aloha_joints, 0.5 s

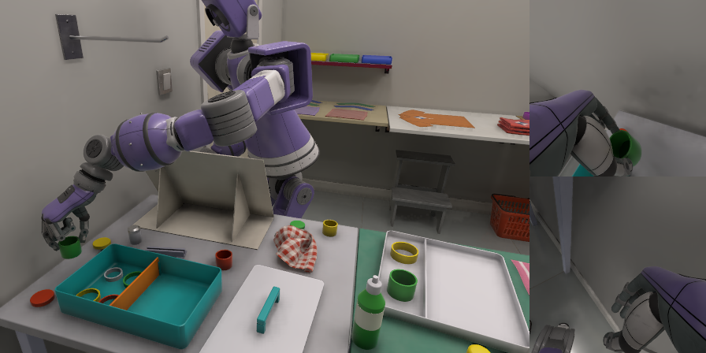R joints -24 13 -10 119 -7 -64 41, 141 -178 684, -37 16 -91, 84 -36 -40, 30, tips 15 24 124, 21 69 126, 4 69 125, -12 70 122. L joints 101 48 -102 86 49 -52 68, 607 258 929, 1 0 -100, -98 -18 -1, 22, tips 15 -22 124, 15 -72 125, 7 -45 63, -10 -42 56. Torso joints 484. Base. Camera 536 1051 1388, -44 -81 -40, -88 47 2
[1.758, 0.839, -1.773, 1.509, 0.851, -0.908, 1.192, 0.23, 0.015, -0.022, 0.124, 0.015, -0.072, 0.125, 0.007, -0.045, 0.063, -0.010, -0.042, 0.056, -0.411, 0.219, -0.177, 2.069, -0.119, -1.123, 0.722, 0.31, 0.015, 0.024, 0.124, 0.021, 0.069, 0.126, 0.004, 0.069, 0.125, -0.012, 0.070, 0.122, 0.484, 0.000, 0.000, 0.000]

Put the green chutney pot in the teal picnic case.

[1.711, 1.197, -1.768, 1.878, 0.736, -0.897, 1.216, 0.07, 0.016, -0.038, 0.120, 0.017, -0.055, 0.121, 0.007, -0.045, 0.063, -0.010, -0.042, 0.056, -0.411, 0.219, -0.177, 2.069, -0.120, -1.124, 0.722, 0.31, 0.015, 0.024, 0.125, 0.021, 0.069, 0.126, 0.004, 0.069, 0.125, -0.012, 0.071, 0.122, 0.484, 0.000, 0.000, 0.000]
